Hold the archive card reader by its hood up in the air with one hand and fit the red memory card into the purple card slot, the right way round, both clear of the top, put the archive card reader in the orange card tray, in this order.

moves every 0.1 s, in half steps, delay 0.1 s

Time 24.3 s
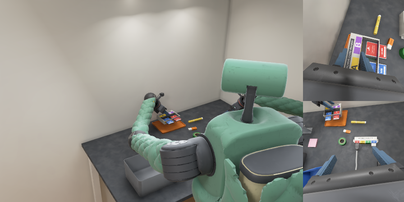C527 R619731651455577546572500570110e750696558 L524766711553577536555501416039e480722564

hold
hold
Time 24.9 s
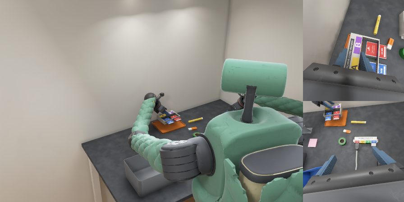C527 R618730651455577546572500570110e750696558 L524766711553577536555501416039e480722564

hold
L499504494500500498500
L499516494
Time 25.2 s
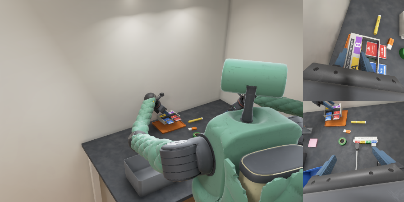C527 R618730651455577546572500570110e750696558 L524766711553577536555501416039e480722564

L497530492500502498500
L499532494
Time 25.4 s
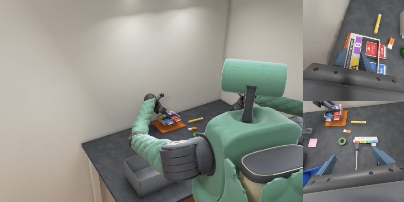C527 R618730651455577546572500570110e750696558 L524768710554576536555501416039e480723563

L497530494
L499522496
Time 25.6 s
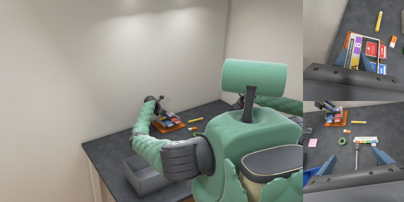C527 R618730651455577546572500570110e750696558 L524773710554576536554501416039e482725563

L497516496
L499510496
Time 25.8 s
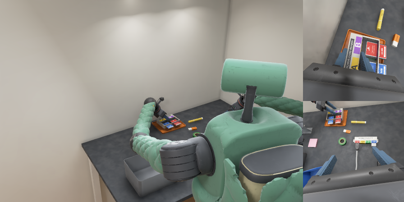C527 R618730651455577546572500570110e750696558 L524775710554576536554501416039e482725563

L499500496
hold
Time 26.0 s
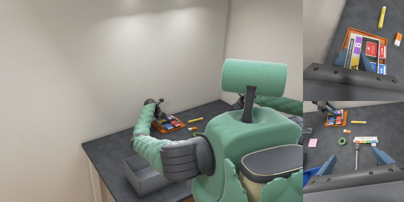C527 R618730651455577546572500570110e750696558 L524777710554576536554501416039e483725563

L499496496
hold
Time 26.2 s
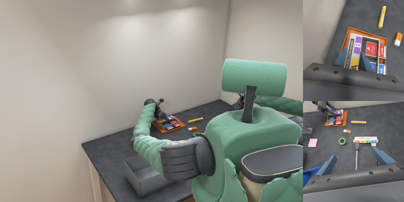C527 R618730651455577546572500570110e750696558 L524777710554576535554501416039e483725563

L500496496500500500519
hold
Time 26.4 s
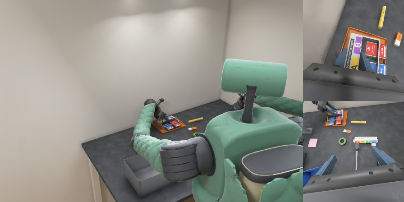C527 R618730651455577546572500570110e750696558 L524777710554576535554500416039e483725564

hold
L499496496
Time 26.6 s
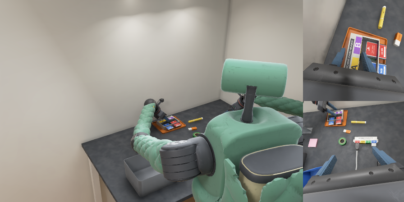C527 R618730651455577546572500570110e750696558 L524777710554576535554500416058e483725564

hold
L499486496
L499472496502500498504
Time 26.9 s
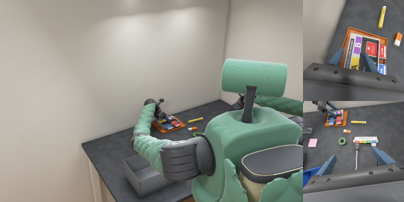C527 R618730651455577546572500570110e750696558 L524777710554576535554500416058e483725564

L493452489
L487438478500500500511
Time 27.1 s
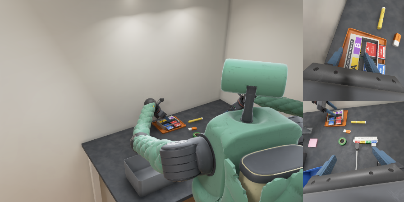C527 R618730651455577546572500570110e750696558 L524775710554576536554501416062e482725563

L476428465
L473426454500500500511e458504479
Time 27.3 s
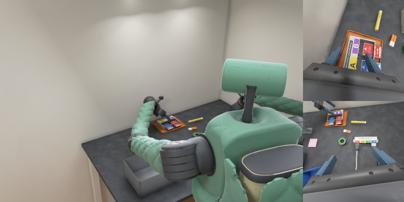C527 R618730651455577546572500570110e750696558 L523770708554576536554501416073e478725562

L468424448e455508474
L470428450500500498506
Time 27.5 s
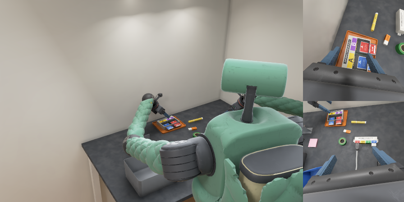C527 R618730651455577546572500570110e750696558 L520762704554576536554501416084e471726558

L473436458
L480450467
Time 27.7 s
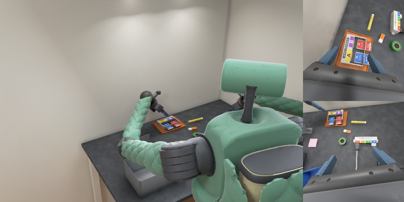C527 R618730651455577546572500570110e750696558 L517755699554576536555501416090e465727554

L490470481
hold
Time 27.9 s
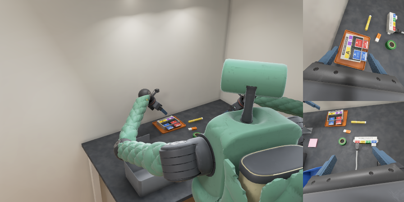C527 R618730651455577546572500570110e750696558 L515750696554576536555501416090e461727552

hold
hold
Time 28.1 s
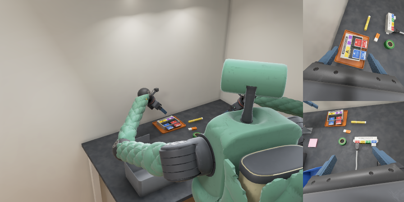C527 R618730651455577546572500570110e750696558 L515749695554576536555501416090e460727552

hold
hold
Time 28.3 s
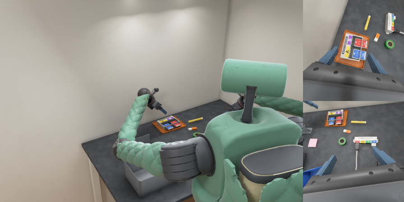C527 R618730651455577546572500570110e750696558 L514749695554576536554501416090e460727552

L499496496
L497496496
hold
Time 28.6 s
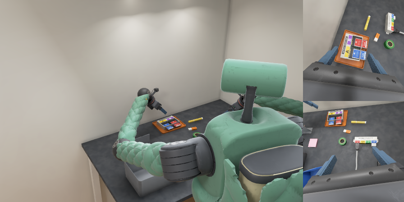C527 R618730651455577546572500570110e750696558 L514749695554576536554501416090e460727552

L499496496
hold
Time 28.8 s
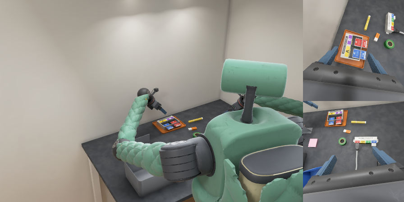C527 R618730651455577546572500570110e750696558 L514749695555576536554501416090e460727552

hold
hold
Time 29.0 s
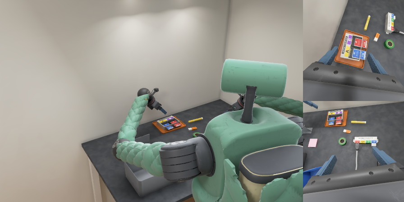C527 R618730651455577546572500570110e750696558 L514749695554576536554501416090e460727551

hold
hold
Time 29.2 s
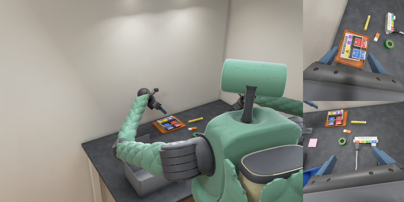C527 R618730651455577546572500570110e750696558 L514749695554576536554501416090e460727551

hold
hold
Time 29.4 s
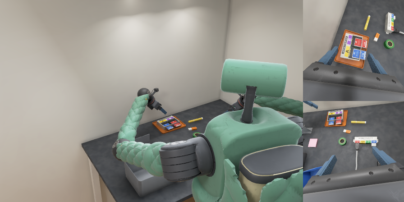C527 R618730651455577546572500570110e750696558 L514749695554576536554501416090e460727551

done
